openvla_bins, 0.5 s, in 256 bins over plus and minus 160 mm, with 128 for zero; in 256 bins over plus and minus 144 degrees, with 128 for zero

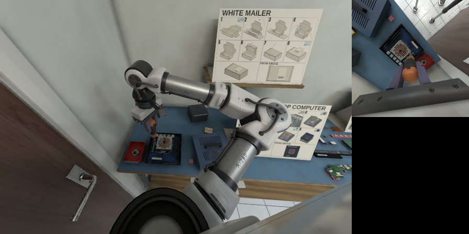R -100 39 491, 1 71 71, -55 60 -59, 31. Base. Head -16 45. Camera 621, 0 -71 -71

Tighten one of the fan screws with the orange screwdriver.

128 130 130 128 128 128 50 128 128 128 128 128
